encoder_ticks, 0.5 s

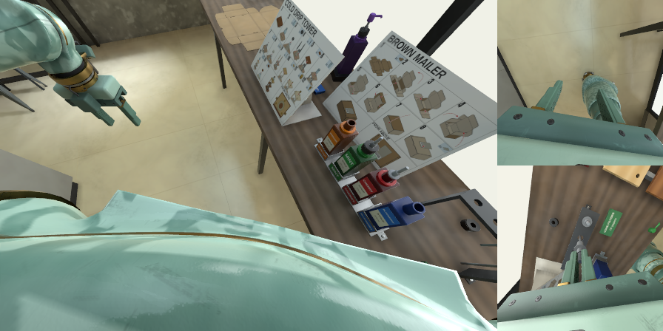R joints 118 112 -95 112 139 -136 -16, 255 -571 273, 0 0 -100, -92 40 0, 7. L joints 76 90 -72 124 123 -106 -101, 343 420 212, 0 -1 -100, 22 -98 0, 64. Torso joints 353. Base. Camera 120 14 568, 42 10 -90, 22 -97 0
3386,3318,967,3320,3630,504,1871,7,2912,3076,1225,3454,3443,840,903,64,353,0,0,2048

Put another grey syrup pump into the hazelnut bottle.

2950,3252,1496,3234,3897,351,2012,7,2916,3076,1223,3454,3444,838,904,64,353,0,0,2048
